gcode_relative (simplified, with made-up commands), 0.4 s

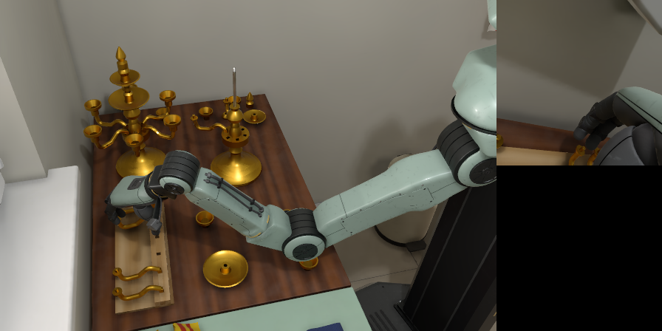R 735 -309 138, -4 -14 -99, 69 -72 8, 80, tips 20 7 149, 30 106 150, 8 105 150, -13 48 79. Base. Camera 818 476 1009, -32 -66 -68, -90 43 0

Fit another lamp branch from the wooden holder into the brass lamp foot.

G91 G1 X32.7 Y22.3 Z-22.1 A-2.3 B-0.5 C-15.2 S49.1
M100 (thumb) 0.1 11.3 0.0
M100 (index) 0.0 -13.0 -0.1
M100 (middle) 0.0 -14.1 0.1
